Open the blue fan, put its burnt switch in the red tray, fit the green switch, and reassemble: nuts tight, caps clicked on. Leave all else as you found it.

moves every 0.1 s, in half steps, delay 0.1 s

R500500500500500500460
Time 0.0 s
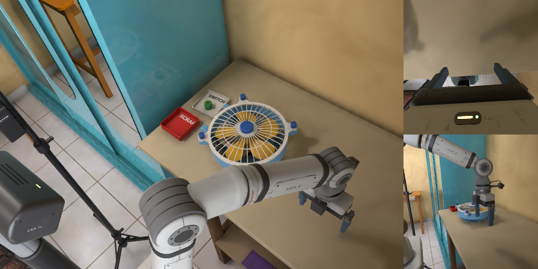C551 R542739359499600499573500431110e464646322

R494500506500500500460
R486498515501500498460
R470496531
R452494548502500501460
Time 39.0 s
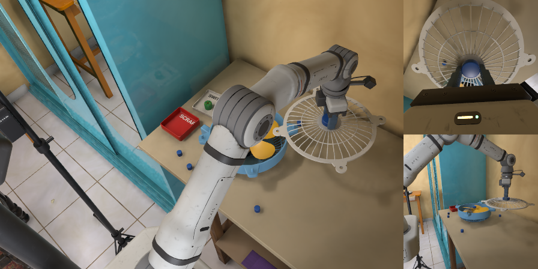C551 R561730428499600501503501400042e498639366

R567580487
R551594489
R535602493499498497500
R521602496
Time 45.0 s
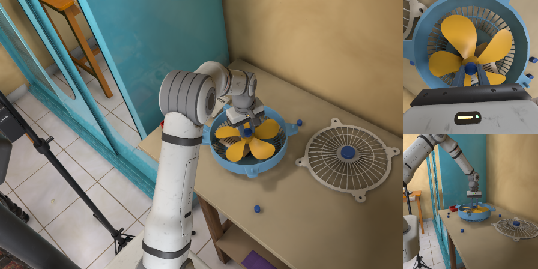C551 R498753444500600500409500459027e471634378

R500508500500462500500
R500508500500432500500
R501508498500444500500
hold
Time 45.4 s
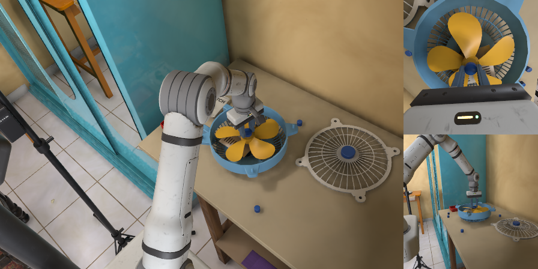C551 R498753444500600500421500439027e472634378

R500508500500494500500
hold
R500508500500494500500
R500508500500468500500
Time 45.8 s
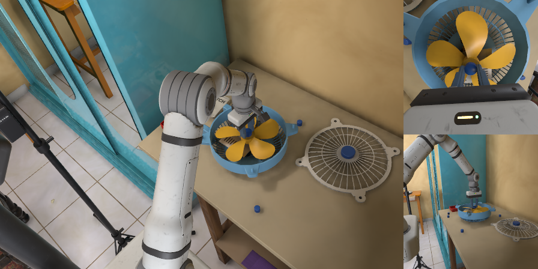C551 R498753444500600500428500431027e472634378

R500508500500438500500
R500508500499412497500
R502508501499396497500
R502506501501390498500
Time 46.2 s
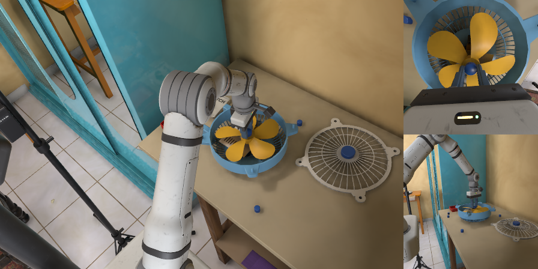C551 R498753443500600500459500409027e472634378

R502506501501388498500
R502506501501388498500
R502506501501388498500
R502506501501388498500
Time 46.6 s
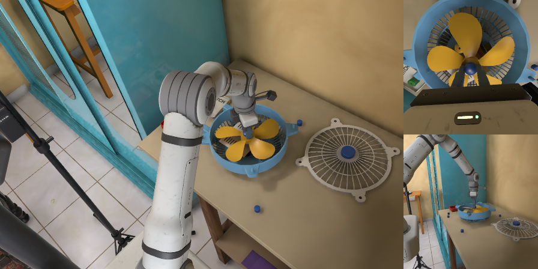C551 R498753443499600500537500407027e472634378

R501504503501388498500
R501504503501388498500
R501504503501388498500
R501504503501388498500
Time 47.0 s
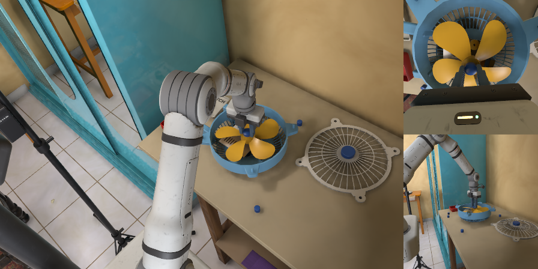C551 R498753443499600500593500462027e472634378

R501504503501388498500
R500504504501390498500
R500502504503390499500
R498502503504388498500
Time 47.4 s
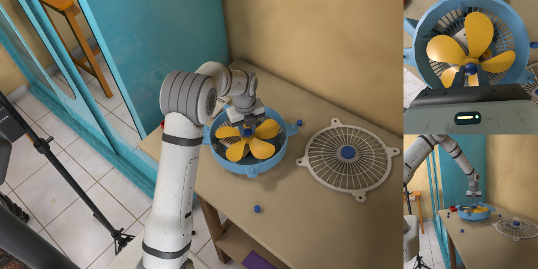C551 R498753443499600499592501540027e472634378

R499502502502388497500
R499502502502388497500
R499502502501388498500
R497500501503388499500
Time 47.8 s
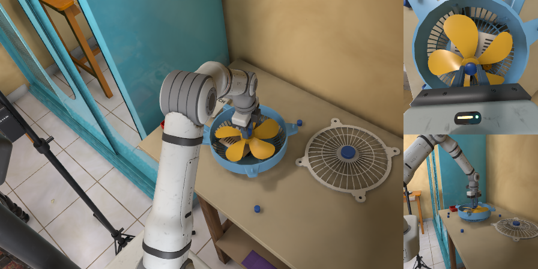C551 R498753443500600499536501593027e472634378

R497500501503390499500
R497500501503396499500
R497500501503406499500
R498500499503428499500
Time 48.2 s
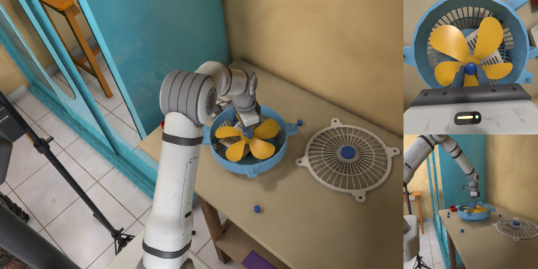C551 R498753444500600499468500595027e472634378

R498500499503454499510
R498500499502476501500
hold
hold
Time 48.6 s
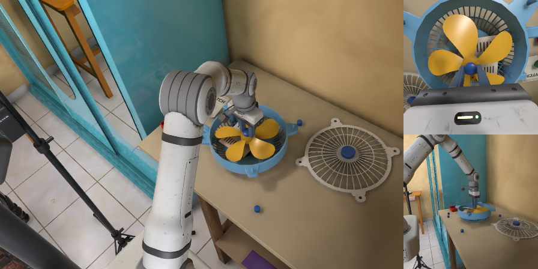C551 R498753444500600500429500570033e472634378

hold
hold
R500498500500532500500
R500498500500566500500
